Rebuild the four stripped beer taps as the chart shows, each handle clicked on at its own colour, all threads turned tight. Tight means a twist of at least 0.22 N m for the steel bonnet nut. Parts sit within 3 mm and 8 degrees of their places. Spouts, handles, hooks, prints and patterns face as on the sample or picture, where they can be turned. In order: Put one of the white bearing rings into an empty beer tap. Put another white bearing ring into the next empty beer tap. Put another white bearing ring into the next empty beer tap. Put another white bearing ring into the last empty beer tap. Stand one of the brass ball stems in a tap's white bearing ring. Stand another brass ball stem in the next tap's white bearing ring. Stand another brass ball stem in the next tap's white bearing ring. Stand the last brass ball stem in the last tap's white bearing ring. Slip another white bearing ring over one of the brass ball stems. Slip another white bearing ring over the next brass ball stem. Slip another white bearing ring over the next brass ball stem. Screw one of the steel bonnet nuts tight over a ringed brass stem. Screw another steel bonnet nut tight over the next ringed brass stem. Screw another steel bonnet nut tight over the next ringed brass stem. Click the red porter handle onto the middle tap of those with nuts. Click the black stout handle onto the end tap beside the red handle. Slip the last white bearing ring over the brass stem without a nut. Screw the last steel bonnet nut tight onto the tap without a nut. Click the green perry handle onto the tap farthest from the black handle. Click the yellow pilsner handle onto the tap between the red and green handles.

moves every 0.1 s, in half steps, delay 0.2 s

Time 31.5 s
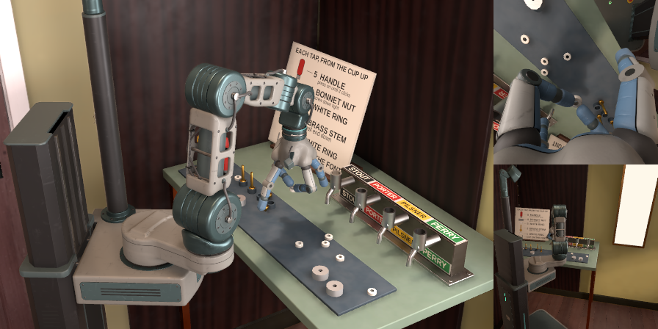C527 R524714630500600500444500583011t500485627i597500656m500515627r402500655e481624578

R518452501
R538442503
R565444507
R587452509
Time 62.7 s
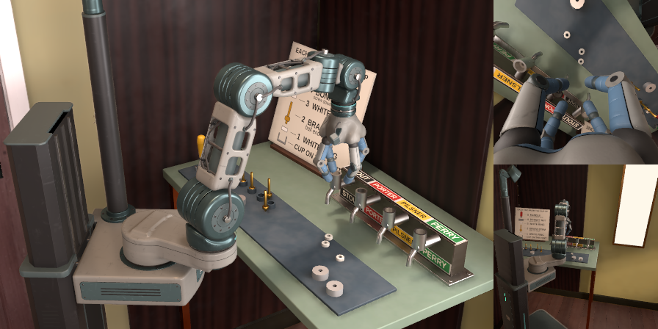C527 R550699632501600500457500590037t500475658i531500658m500531658r468500658e493626588

R444504558501512502500t500517492i478500488m500478488r523500488
R446506557501512502500t500505498i492500497m500492497r508500497
R447506558498512501500t500510495i483500492m500483492r517500492
R445508560498512501500t500511494i480500489m500480489r520500489
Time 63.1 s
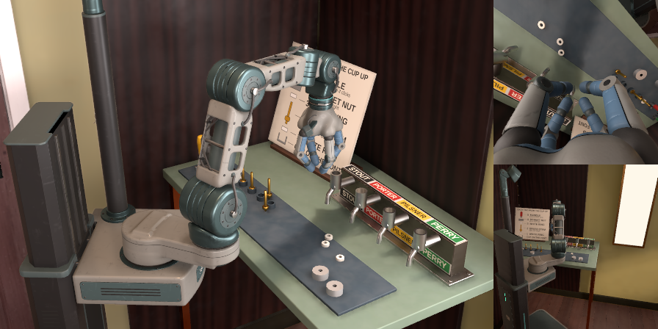C527 R538700645501600500465500594009t500487654i515500653m500515653r485500653e490626592

R445508560501512502500t500492504i508500505m500508505r492500505
R446508557503512500500
R447510558500512500500m500510505e497508528
R445512560500512500500
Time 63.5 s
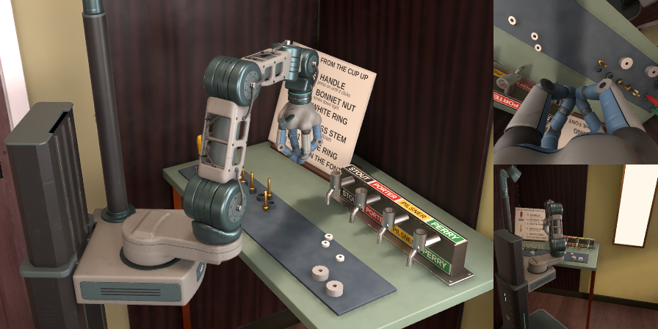C527 R527702656500600499473501596003t500489653i510500652m500511652r490500652e489626596

R446512557501512502500t500499500
R447512558501512502500
R447514558500512500500
R447516558500510500500
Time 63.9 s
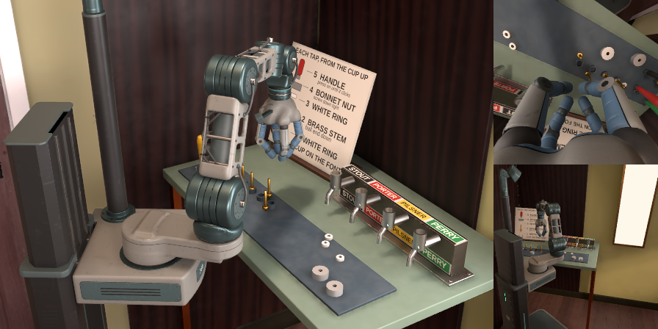C527 R514705671500600500484500599022t500479658i520500657m500520657r480500657e488627606

R446518557501510502500
R449522554501510502500
R450524553502510499500
R455526549502508499500
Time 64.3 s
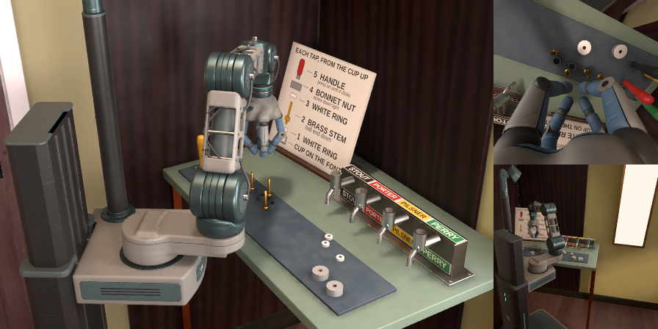C527 R504708682500600499491501600022t500479657i520500657m500520657r480500658e487628613

R461530541500506500500
R473530530501506502500
R482530519
R492526509
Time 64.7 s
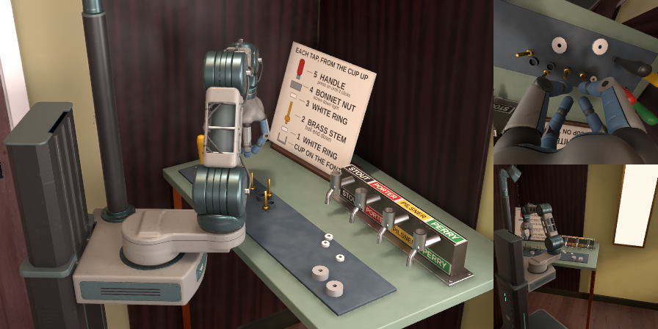C527 R493715693500600499498501600022t500479657i520500657m500520657r480500658e484632625

R497520503
R500512500500500500500
R500504500
hold
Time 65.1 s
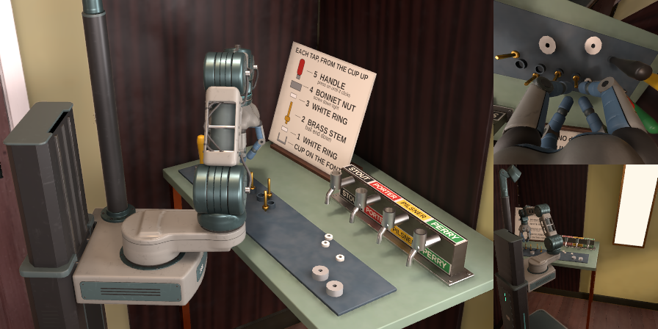C527 R491719695500600500499500600022t500479657i520500657m500520657r480500658e484633627

hold
hold
R499520498
R499538498
R499540498
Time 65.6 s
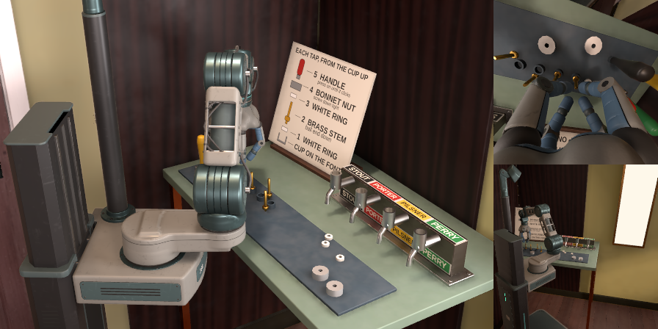C527 R491720695500600500499500600022t500479657i520500657m500520657r480500658e484633627

R500530500
R500518500
R500510500
hold
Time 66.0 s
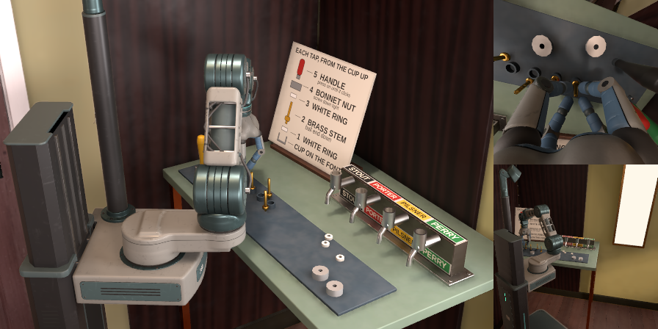C527 R491728695500600500499500600022t500479657i520500657m500520657r480500658e484634629

R502502499
hold
hold
Rt500505500i495500500m500495500r505500500
